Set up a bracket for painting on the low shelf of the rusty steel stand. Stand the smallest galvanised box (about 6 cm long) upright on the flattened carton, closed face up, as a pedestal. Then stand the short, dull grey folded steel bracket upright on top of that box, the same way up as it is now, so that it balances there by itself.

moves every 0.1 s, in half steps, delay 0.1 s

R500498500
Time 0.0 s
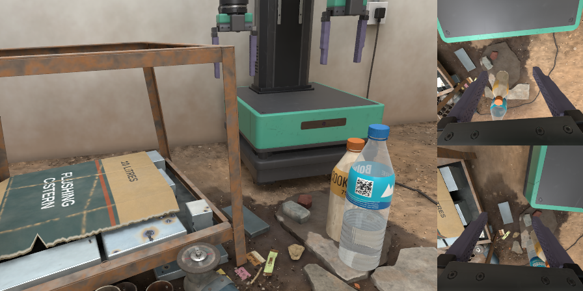C520 R509532452500600500598500520080e470409447 L575525449500600500598500520080e642468480

hold
R502500496498496498500 L500498502
R507500490494490496500e491506509
R511500485492486495500e481512519
R514500477490480493500e474514526
R516500469486474493500e472520532
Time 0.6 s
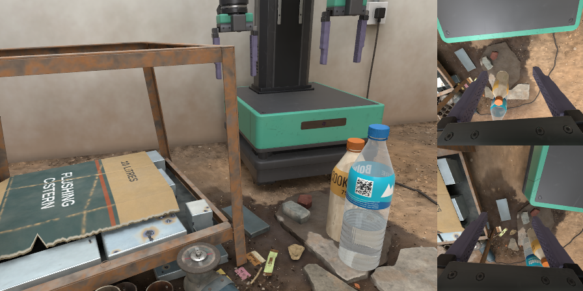C520 R511532450503600497597498526080e469411449 L575525449500600500598500520080e642468480

R517498463481468493500e467524542
R517496457477464492500e464530551
R516494451472460494500e466536558
R512492445468456498500e469542564
R506490442466454503500e471548572
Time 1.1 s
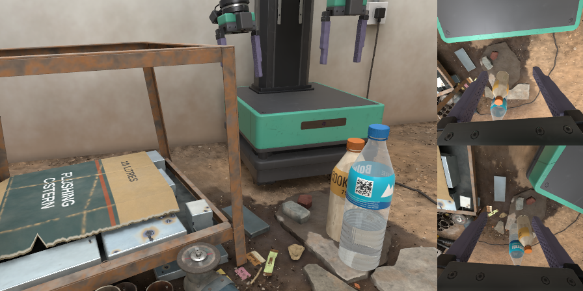C520 R515532439512598482584499554080e460418460 L575525449500600500598500520080e642468480

R500490442461454509500e476554578
R494488441459454515500e484560585
R486486443458454521500e493562590
R478488448460456529500e505568593
R471488454461458537500e515568591
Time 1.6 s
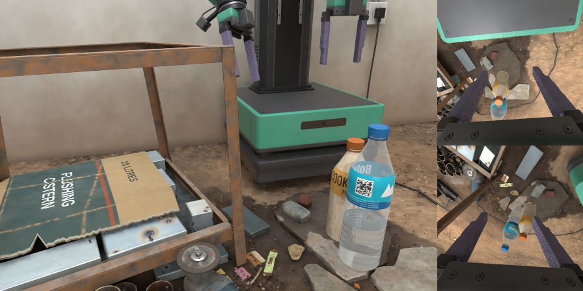C520 R514529424516589456553529580080e455432481 L575525449500600500598500520080e642468480

R469490462465460543500e527570590
R464494471468462548500e537566589
R461496479474466552500e548564584
R461500489482468555500e558562579
R464504497488472555500e567558571
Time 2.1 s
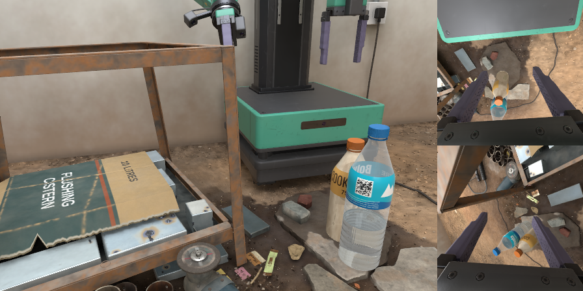C520 R504527414501575434498566575080e466452507 L575525449500600500598500520080e642468480

R467508506492474556500e571552563
R473512512498476554500e576546556
R479514516504478550500e577540546
R485514519509480547500e575534538
R488514521511482543500e570528531
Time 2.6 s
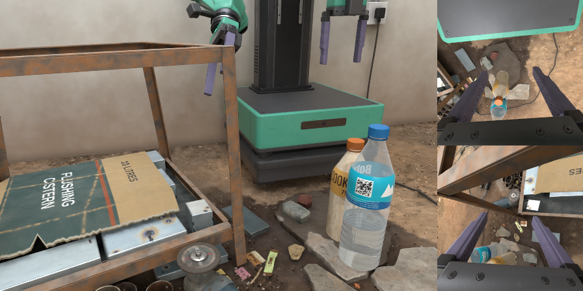C520 R497530415483570431455557569080e481462519 L575525449500600500598500520080e642468480

R492514521511484537500e564520525
R497514520512486533500e559516518
R499512518512486527500e551512514
R501510516512490521500e541508509
R501506512509492515500e532506506
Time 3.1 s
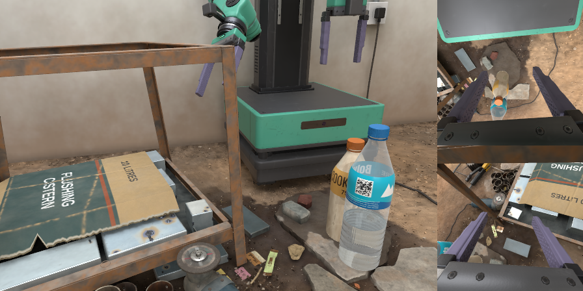C520 R495534421470570435430530565080e498467526 L575525449500600500598500520080e642468480

R501504508505494510500e522504504
R502502504e510502503
R502500502e504500500
hold
hold
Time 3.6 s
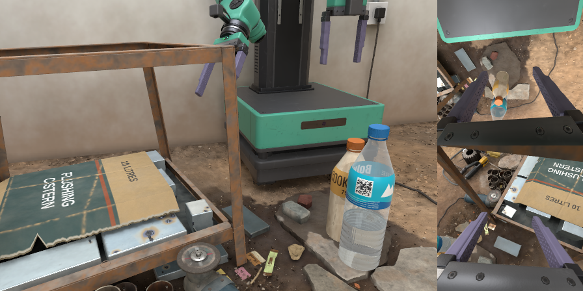C520 R496536422467570437425521563080e503468527 L575525449500600500598500520080e642468480

R500502500 L500502500
R500508500e500510498 L500510500e500510500
R500520500e500524500 L500522500e500524500
R500534500e498538500 L500534502e502536500
R500544500e500544498 L500544502e502542500
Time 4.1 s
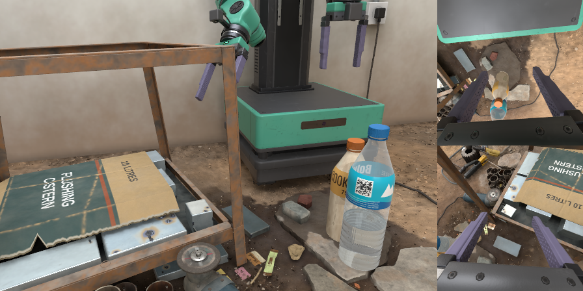C520 R495539422467570437425522563080e503470527 L575529449500600500598500520080e642470480

R500552500e502546496 L500552500e500546502
R500548502e502544498 L502548500e500544502
R500542502e500542500 L500542500e500542502
R500540500e500542500 L500540500e500542500
R500540500e500544498 L500540500e500542500
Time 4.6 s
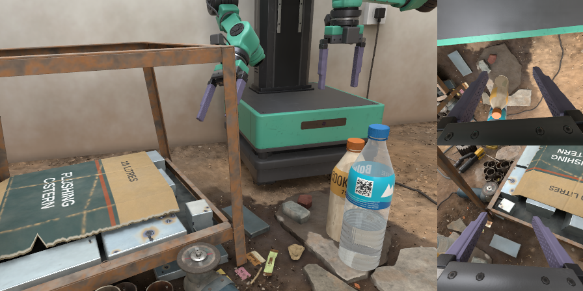C520 R495552423467570437426522563080e503482526 L575541449500600500598500520080e642482480

R500540500e500544500 L500540500e500542500
R502542500e500544498 L500542500e500542500
R500542500e500542498 L500540500e500542500
R500540500e500542500 L500540500e500542500
R500538502e500542500 L500540500e500542500
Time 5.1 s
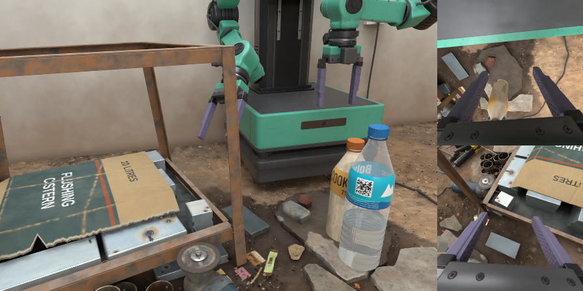C520 R495564422467570437425522563080e503493526 L575553449500600500598500520080e642493480

R500538502e500542500 L500540500e502542500
R500538500e498542500 L500536500e502542500
R500530500e498540502 L502530500e502540498
R500518500e498528502 L500518502e502528498
L500506502
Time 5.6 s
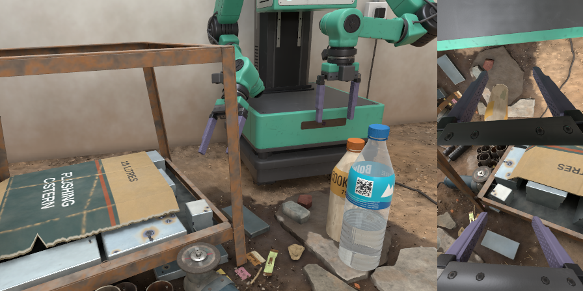C520 R495573422467570437425522563080e503504526 L575562449500600500598500520080e642505480

hold
hold
hold
hold
R493506481506508502492
R485512459512516505500 L500500500
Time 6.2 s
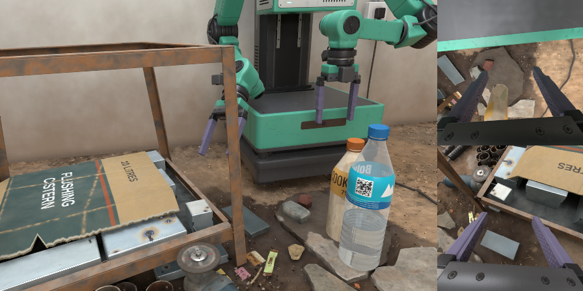C520 R495573422467570437425522563080e503506527 L575563449500600500598500520080e642506480

R478516440516522507500
R475520430518528507500
R474522424519530507500
R475526426519528507500
R483540437514520505500
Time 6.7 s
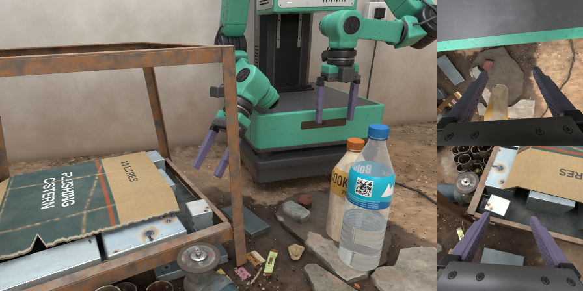C520 R489579405450576459442505581072e511520496 L575563449500600500598500520080e642506480

R488556449508512505500
R491556465
R490546477
R487538485498500498500
R487532489
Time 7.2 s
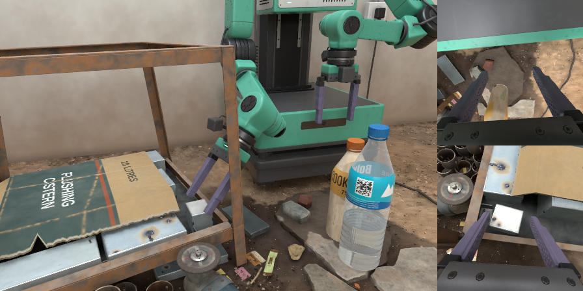C520 R486592395444576467448499586072e513520481 L575563449500600500598500520080e642506480

R492516493
R498504498
hold
hold
hold
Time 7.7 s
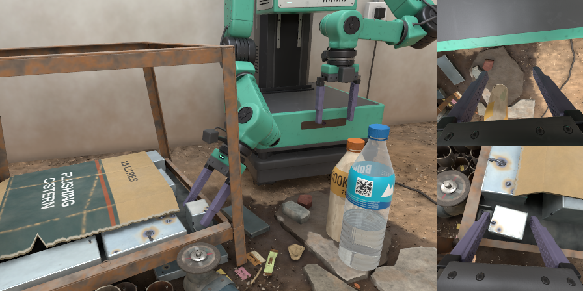C520 R484596393445577467448500586072e512520478 L575563449500600500598500520080e642506480

hold
R500498500500500500460
R500498500500500500460
R500498500500500500460
R500500502500500500490
R500484502500500500490
R498458506500500500490
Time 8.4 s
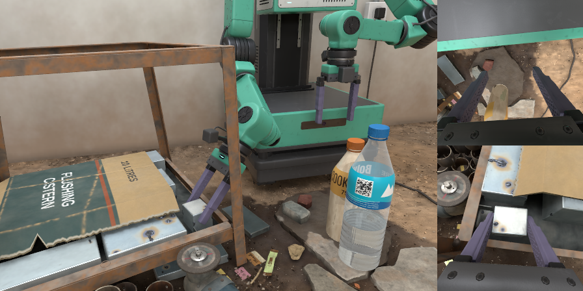C520 R484596393445577467448500586055e512520478 L575563449500600500598500520080e642506480

R495430510
R491410515
R484406529e496502550
R470418550500500502500
R459442569500498502500
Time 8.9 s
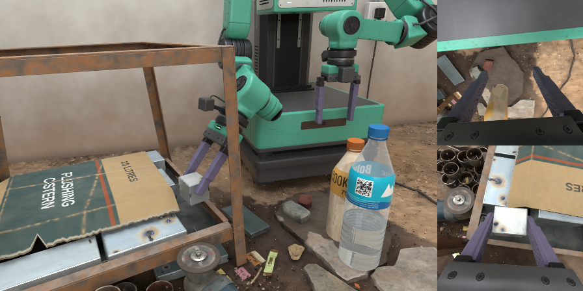C520 R482578397446577467448500585055e511520488 L575563449500600500598500520080e642506480

R452468583
R442486584
R430496577500498502500
R420500552
R412504524e469486516
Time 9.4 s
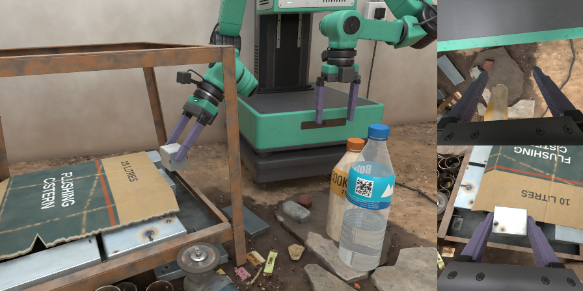C520 R468570417446577466446500584055e503515509 L575563449500600500598500520080e642506480

R424510502
R448514496
R470518496
R486522497
R494518500
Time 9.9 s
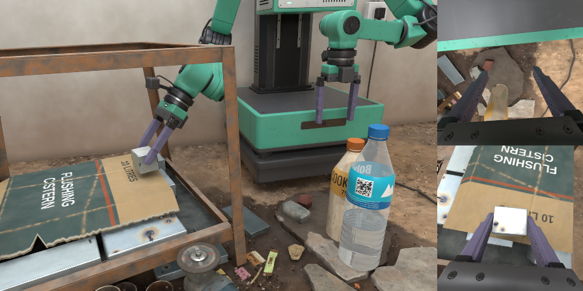C520 R451575419446577466446500584055e497514509 L575563449500600500598500520080e642506480

R500508500
hold
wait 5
R500496500
hold
hold
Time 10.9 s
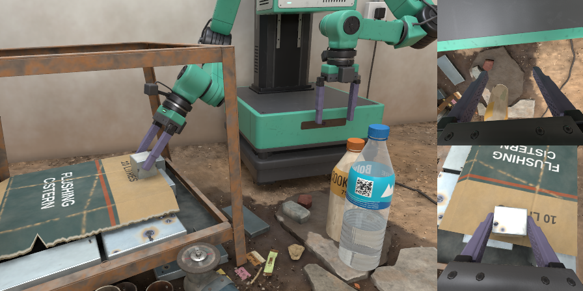C520 R451577419446577466446500584055e497514509 L575563449500600500598500520080e642506480

hold
R500498500500500500521
hold
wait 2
R506490504
R515478511
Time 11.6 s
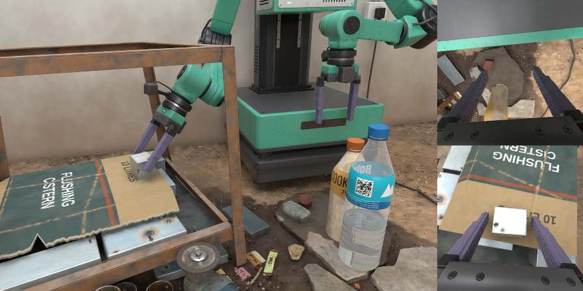C520 R451577419446577466446500584076e497514509 L575563449500600500598500520080e642506480

R519472513496498502500
R515476511487496509500
R513480509481494513500
R515478509477492514500
R515476509475490516500
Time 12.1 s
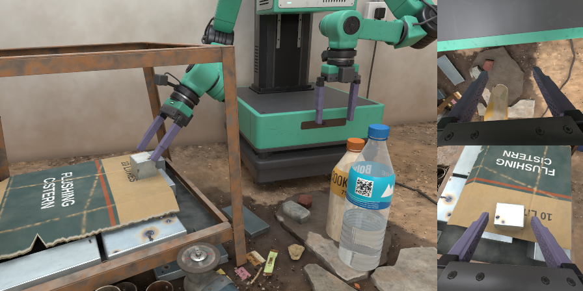C520 R455571422442569457443504582076e501511518 L575563449500600500598500520080e642506480

R514476507475490514500
R514478503477488512500
R516476497477486510500
R518480495479484508460
R519486491481480507460
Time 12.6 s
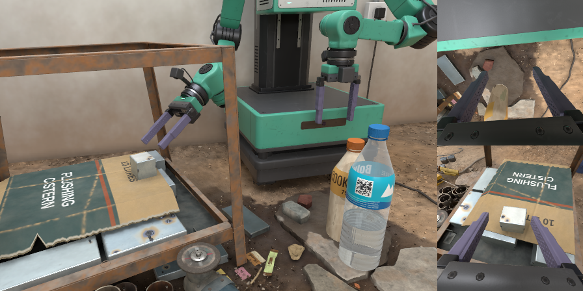C520 R458565422440553439435513575076e507508525 L575563449500600500598500520080e642506480

R521492488486476503460
R525502486492474501460
R529510486496472500476
R531518488500470500500
R533522488504468502500
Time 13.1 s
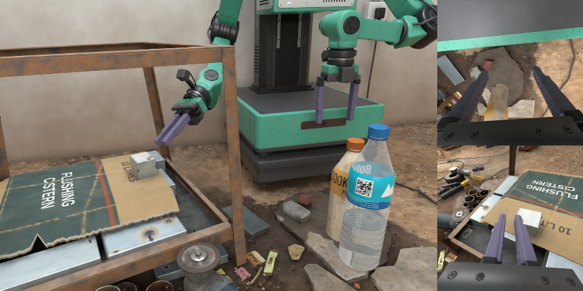C520 R466565419456544422419518556014e499503528 L575563449500600500598500520080e642506480

R535524489506466504500
R537522489507464509500
R539518487507464511500
R541516485507466515500
R543514483507466519500
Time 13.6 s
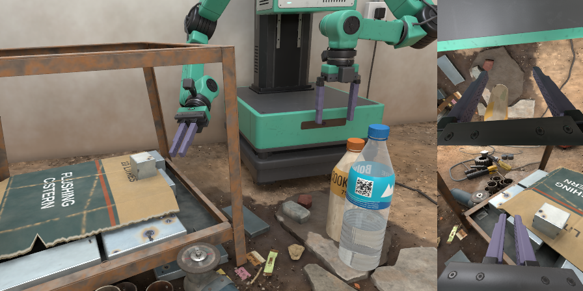C520 R474571416476546414406510532014e483498523 L575563449500600500598500520080e642506480

R544510481506468521500
R544506477508472523500
R542506475508476523500
R538508473510480521500
R530512472513484519500
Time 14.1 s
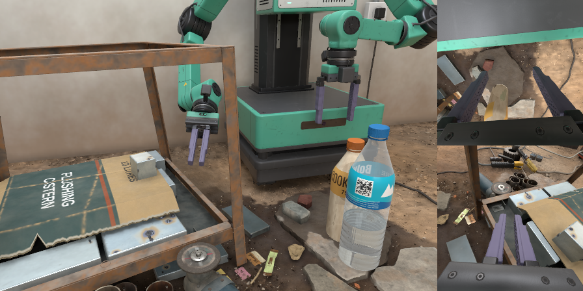C520 R486574411491549413401490505014e481500518 L575563449500600500598500520080e642506480

R524514470515486517500
R518518471519488511500e607554488
R512522473522492506500e598546473
R504526476522494500500e567536459
R496528476522494496500e530526452
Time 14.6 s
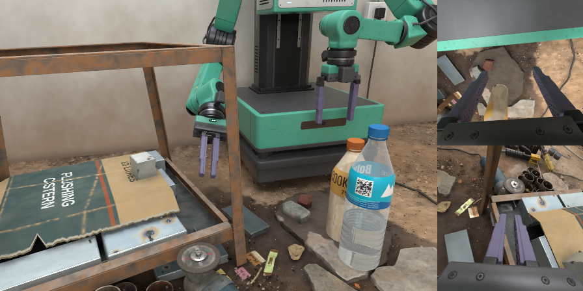C520 R492578403494560421403478491014e503513515 L575563449500600500598500520080e642506480

R490526473523494492500
R486522473521492488500
R484516471517490485500
R482510471515488483500
R480506472511488485500
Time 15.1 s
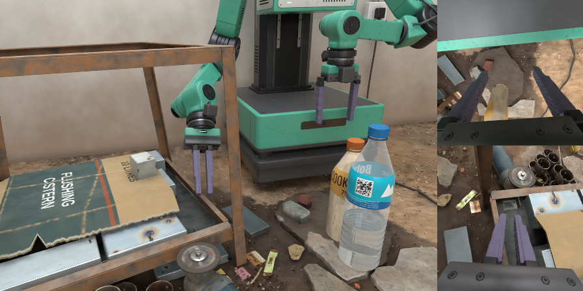C520 R489585395505574433403489480014e502517502 L575563449500600500598500520080e642506480

R478502474505488486500
R483498481
R491496491500498496500
hold
hold
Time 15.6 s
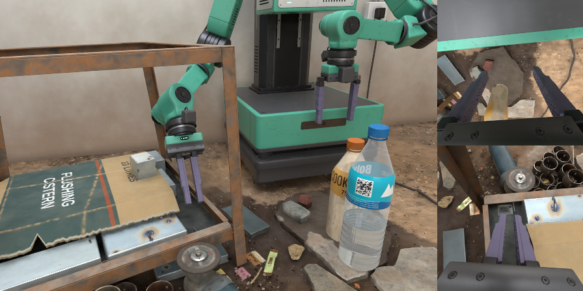C520 R485587390518577438404500472014e495517491 L575563449500600500598500520080e642506480

hold
R503518482502496502500
R505536464502492502500
R503540462502492502500
R502534472502494502500
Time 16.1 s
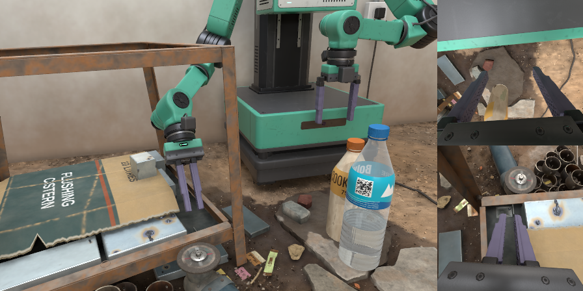C520 R485591386520577440405500469014e495517485 L575563449500600500598500520080e642506480

R506530478
R507526484
R505514492
hold
R500498500
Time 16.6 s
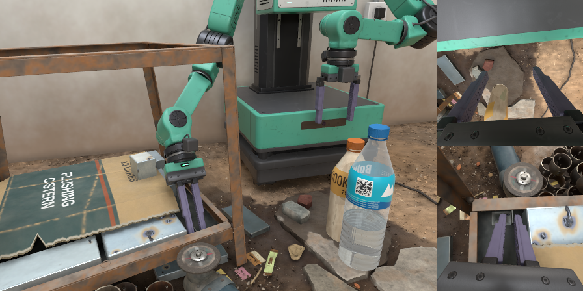C520 R487598380521578441406500466014e496515474 L575563449500600500598500520080e642506480

hold
R500498500500500500486
hold
hold
hold
R498496502
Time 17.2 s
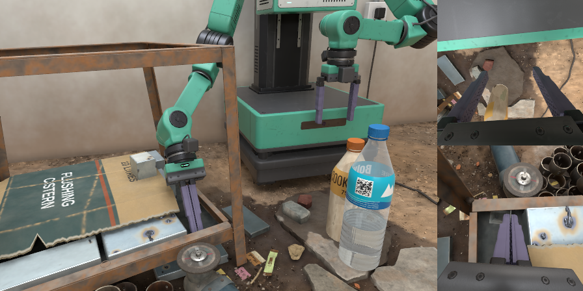C520 R487598380521578441406500466001e496515474 L575563449500600500598500520080e642506480

R493496512
R490494521498502500500
R492494527
R494494528
R495486518
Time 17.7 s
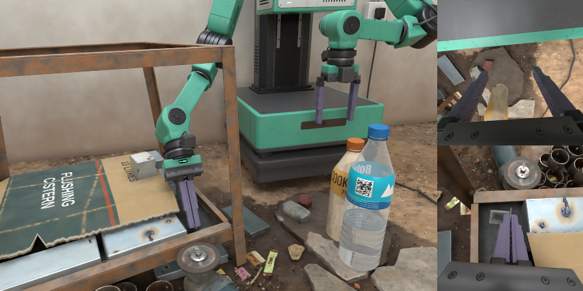C520 R485598385520578440405500467001e496516478 L575563449500600500598500520080e642506480

R497472508
R500448504e492500529
R504434504
R511446511491506509500
R521468518483512517500
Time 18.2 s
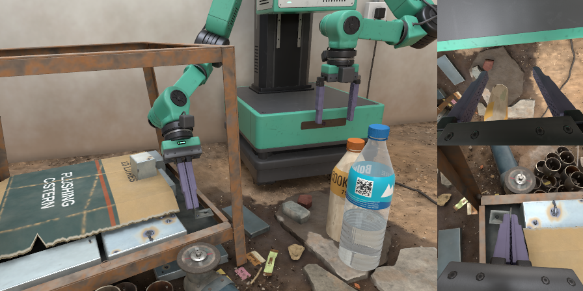C520 R484587387519577440405498468001e494516487 L575563449500600500598500520080e642506480

R526476526476516520500
R526474530474516520500
R522470530475516518500
R518468525475514514500
R512468523473512506500
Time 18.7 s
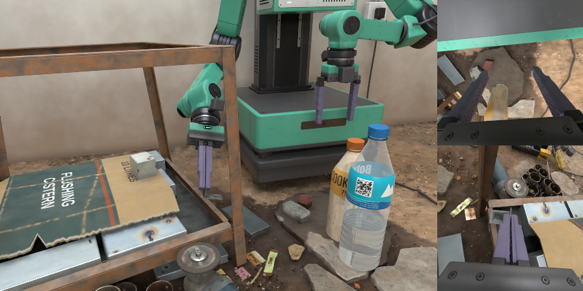C520 R491580394497564424404476485001e505517505 L575563449500600500598500520080e642506480

R504468522472512498500
R494472526475512490500
R486480531479514482500
R475484536482514475500
R469480536484516469500
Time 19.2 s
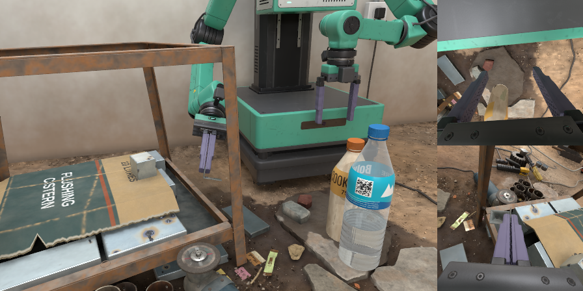C520 R490573402490547412402482502001e491508515 L575563449500600500598500520080e642506480

R462474531488518469500
R456470529490524471500
R452464526490528475500
R450462526492532479500
R450464524493536485500
